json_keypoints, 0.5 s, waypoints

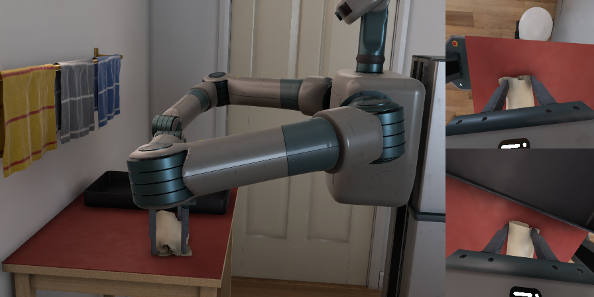R 566 -118 15, 0 0 -100, -97 -24 0, 62. L 512 96 14, 0 0 -100, 97 23 0, 62. Base. Camera 272 1220 539, 10 -97 -23, -99 -11 3
{"right": {"points": [566.1, -118.6, 134.5, 605.7, -108.5, 14.4, 525.7, -128.2, 14.6]}, "left": {"points": [512.2, 96.0, 134.2, 551.6, 105.1, 14.1, 472.1, 86.1, 14.4]}, "base": [0.0, 0.0, 0.000]}

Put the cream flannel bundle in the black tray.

{"right": {"points": [566.9, -118.6, 134.5, 602.7, -109.5, 14.4, 530.6, -127.3, 14.5]}, "left": {"points": [512.5, 95.8, 134.5, 547.2, 103.8, 14.4, 477.4, 87.1, 14.6]}}
